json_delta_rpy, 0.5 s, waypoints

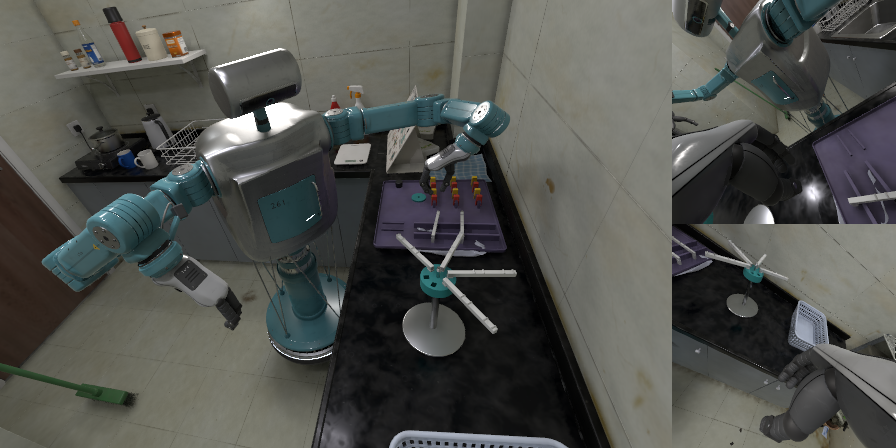R 489 -309 312, -24 -9 -97, 84 47 -26, 52, tips 15 14 124, 21 80 125, 4 80 125. L 432 339 247, -3 -1 -100, 52 85 -3, 20, tips 15 -30 125, 25 -65 126, 7 -64 125. Base. Camera 939 -264 766, -69 36 -62, 55 82 -14

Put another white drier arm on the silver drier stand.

{"right": {"position": {"x": 0.1, "y": 0.0, "z": 0.0}, "thumb": {"thumb_x": -0.2, "thumb_y": 0.2, "thumb_z": -0.1}, "index": {"index_x": -0.1, "index_y": -0.3, "index_z": -0.3}, "middle": {"middle_x": 0.0, "middle_y": 0.1, "middle_z": 0.0}}, "left": {"position": {"x": -22.2, "y": 30.4, "z": -162.4}, "rotation": {"roll": 0.8, "pitch": -2.1, "yaw": -23.4}, "thumb": {"thumb_x": -0.2, "thumb_y": 0.2, "thumb_z": 0.0}, "index": {"index_x": 0.0, "index_y": -0.1, "index_z": 0.0}, "middle": {"middle_x": 0.0, "middle_y": -0.1, "middle_z": 0.0}}}
